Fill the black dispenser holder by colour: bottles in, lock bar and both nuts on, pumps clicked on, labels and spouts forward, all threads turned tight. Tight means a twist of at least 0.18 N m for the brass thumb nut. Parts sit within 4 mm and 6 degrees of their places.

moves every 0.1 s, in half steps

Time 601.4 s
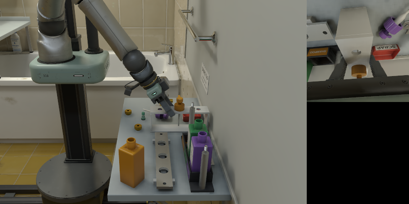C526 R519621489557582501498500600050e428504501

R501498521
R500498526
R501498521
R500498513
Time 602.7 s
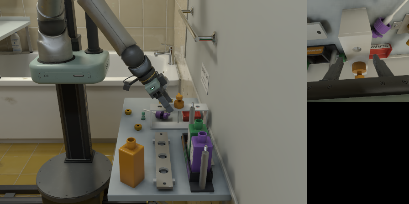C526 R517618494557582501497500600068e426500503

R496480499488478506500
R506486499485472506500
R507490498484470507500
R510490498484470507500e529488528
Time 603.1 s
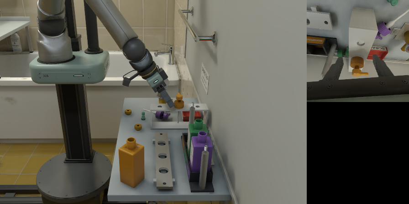C526 R517614494552585503477510597068e429496509

R508490496484470507500
R510490498484470507500
R510490498484468507500
R508490496484468507500
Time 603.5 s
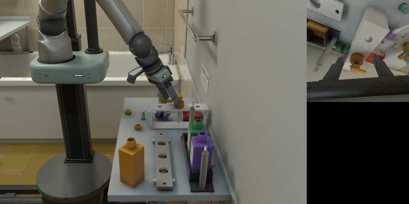C526 R519612493547588504454520587068e434494514

R508492496484470507500
R508492496484470507500
R508492496484470507500
R508492493484470507500
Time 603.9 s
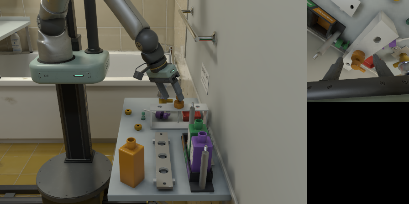C526 R521610492542591504436526573068e437494517

R508494493484470507500
R507496488482470506500
R506498487484468507500
R505500484482468509500
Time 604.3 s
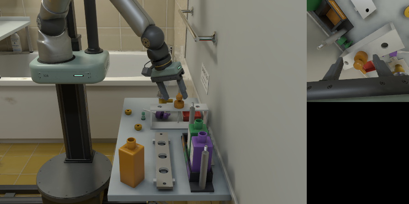C526 R523609490536593501418531548068e440494518

R505502481482470509476
R505502478484470507500
R503504477484470507500
R503506477484470507500
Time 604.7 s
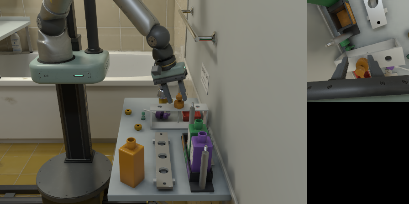C526 R523610485530595496408530524044e443497518

R509506479484470507500
R524508483485472506500
R542512490486474504500
R557522497488478506500
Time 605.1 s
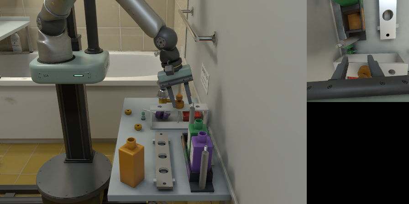C526 R527611482527596492404527502044e447501518

R560530499489482504500
R550542499493488502500
R532548495e536544501
R519548495
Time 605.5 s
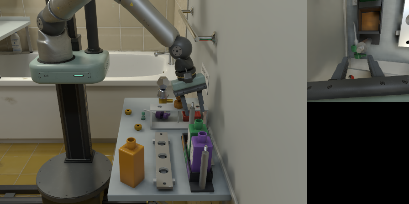C526 R539620481525596489404524489044e457512518

R513540497
R505524497
hold
hold
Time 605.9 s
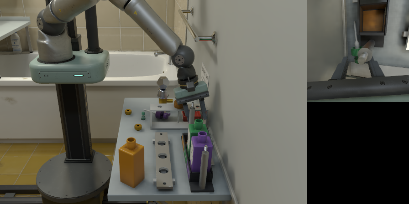C526 R541626481526596489404525489044e459516517

hold
R504514498500498500500
R508528496502496501500
R509536495503496500500
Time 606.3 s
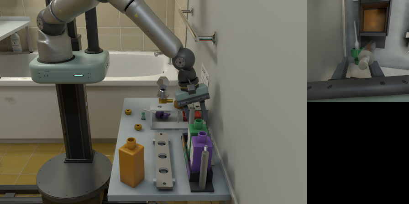C526 R542629480526596489404524488044e460519516

R508536496
R508532496
R508526499
R503516500
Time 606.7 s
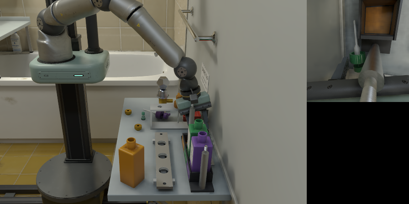C526 R544636479526596491404525487044e462526514

R501504498500500500500
hold
hold
R502500501500500500485
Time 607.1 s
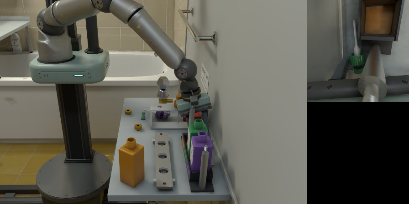C526 R544636479526596491404525487044e462526514

hold
hold
hold
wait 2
R502486501498500496500
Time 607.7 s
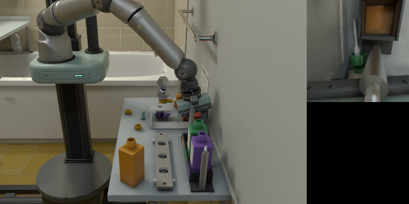C526 R544636479526596490404525487035e462526514

R503470503496502492500
R503462503495504491500
R504462501494506488500
R508454493494512485500
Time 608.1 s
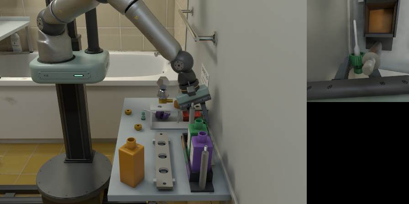C526 R545628480534593485406533490035e460519516

R507444488494518482500
R502436494495514483500
R497430500500508484500
R493424505501504486500
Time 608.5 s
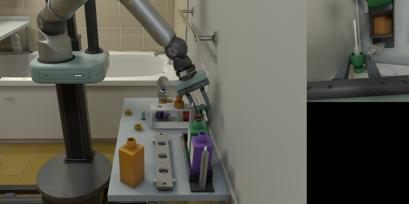C526 R545613479544587480411545498035e456508520

R490426510504500488500
R474436510512494492500
R453452503518492497500
R432470499518494499500
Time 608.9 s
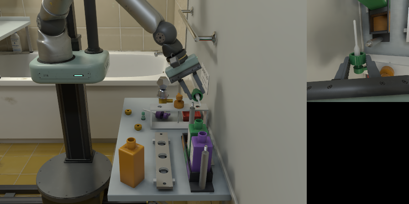C526 R538600480549587489413549499035e442499515

R416486496514496501500e424474470
R407500478507508503500
R403510460505522507500
R405518449502530510500
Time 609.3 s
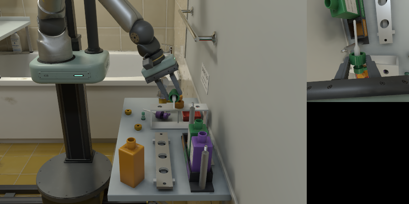C526 R520600475546588491412547508035e428492512

R407522440501534511500
R415526434501534511500
R423532427502534510500
R431540426501534511500
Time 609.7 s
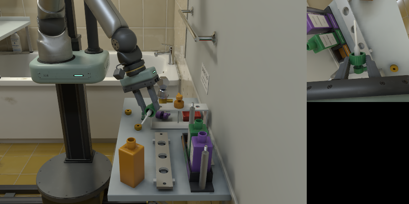C526 R501606461536592482414540531035e426491512

R440544431500534510500
R453548449500536510500
R462556467501536511500
R476564485501536511500
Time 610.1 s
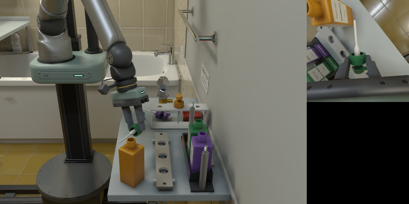C526 R489619448520594474424532557035e434497511

R483570499500534510500
R489566504499526507500
R493560505501518506500
R496548502
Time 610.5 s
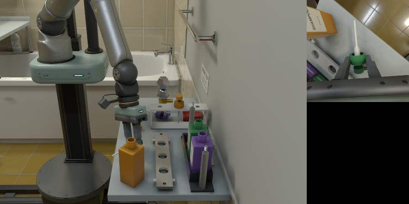C526 R487633449511595472434528570035e447506512

R499534502
R499518502
R500506500500500500519
hold
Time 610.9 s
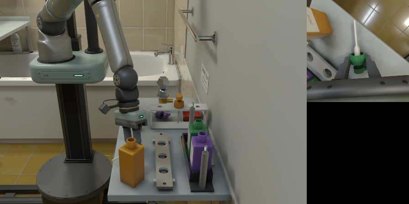C526 R487636449511595472434528570049e448509511

hold
hold
hold
hold
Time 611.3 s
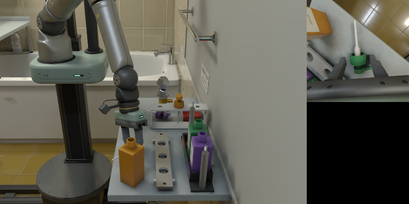C526 R487636449511595472434528570054e448509511

R498480506
R497458510499498502500
R499444504496494505500e499464533
R502440491494488511500
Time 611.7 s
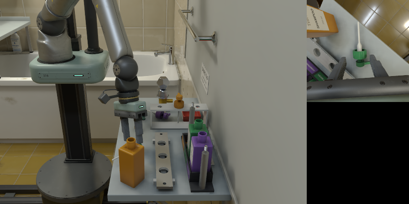C526 R486629450510595470432528568054e448504516

R506438479490482515500
R505442471488478518500
R505448465488476521500
R504452460488478521485
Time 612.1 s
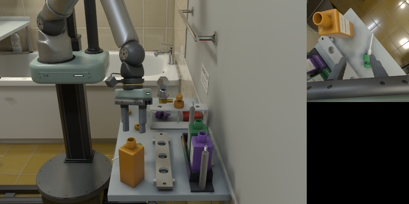C526 R487614443501593462417522551049e449500521

R501456454486478520500
R496460451488476518500
R495466449488476518500
R495470452486478520500
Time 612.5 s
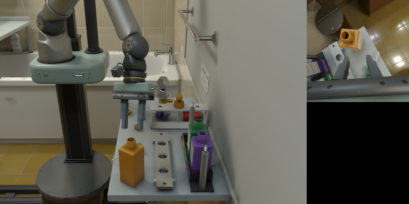C526 R487607434497589455408515536039e449500521

R501474457486478520500
R504476460488478518500
R505478465489478517500
R507480472490480515500
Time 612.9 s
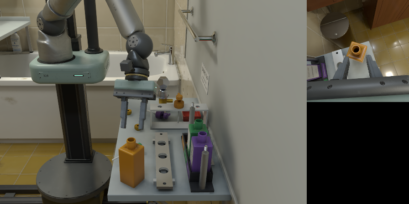C526 R488601424493583445401502517039e451502521

R505490484492488509500
hold
R500500500
hold
R498502499
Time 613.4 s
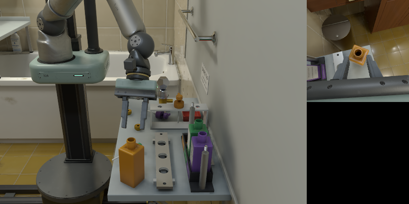C526 R488600423492581443401500513039e452503521

R498512490
R495524483
R498530480
R498530480
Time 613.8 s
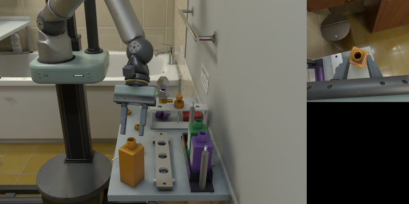C526 R488604420492582443401500514039e453507518

R496528479
R497522482
R499512492
hold
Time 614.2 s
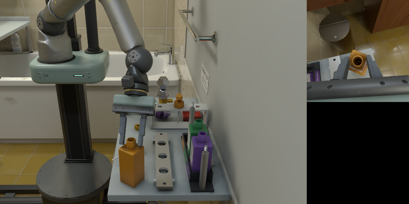C526 R487609416492582443401500514039e453511515

hold
R500500500500500500477
hold
hold
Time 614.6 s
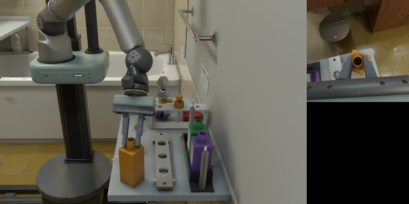C526 R487609416492581443401500514025e453511515

hold
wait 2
R500478500
R501456506
R502436520e491458526
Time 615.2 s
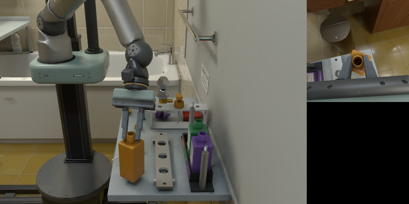C526 R487603417492582443401500514025e452508516

R504430537
R508426553500498500500
R511426563500494500500
R522434572500488500500
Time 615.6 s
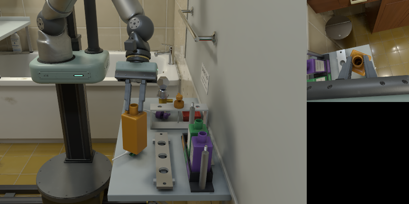C526 R489587429494582442401500510025e449495526

R532444578500480500500
R543454581500474500500
R551460580500470500500
R565476573500468500500
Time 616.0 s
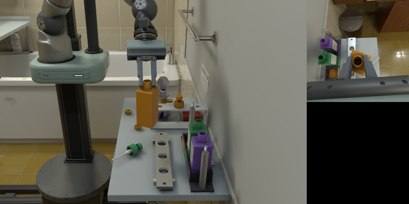C526 R499578447506582442401500489025e443484537

R576494562500466500500
R586518544500468500500e523514506
R589536526500472500500
R591548512500476500500
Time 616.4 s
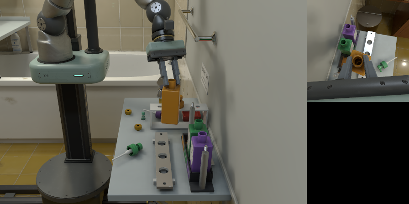C526 R518583456519582446406500467025e447487539

R584550504498478499500
R576548502498482499500
R566542502500484500500
R543536501500490500500
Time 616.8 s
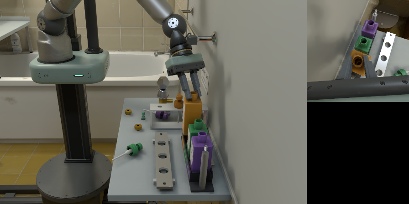C526 R534594456526582448411500455025e456498533

R518530499500496500500
R506516502500498500500
hold
hold
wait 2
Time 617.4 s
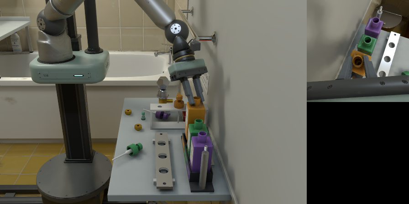C526 R536597457527582449411500454025e458501532

R500508500
R500520500
R500528500
R499528502
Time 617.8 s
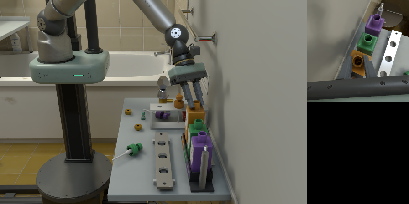C526 R536601456527582449411500454025e459503531

R499532502
R500532500
R500518500
R500504500500498500518
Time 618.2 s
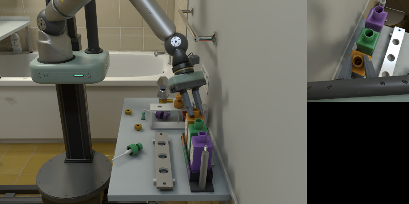C526 R536607457527582449411500454025e462506531

hold
hold
hold
hold
hold
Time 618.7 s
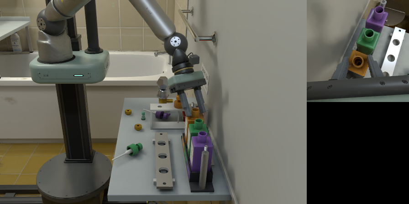C526 R536607456527582449412500453043e461506531

R494484511
R486466520500502500519
R480456509500510497500
R472460487500518497500
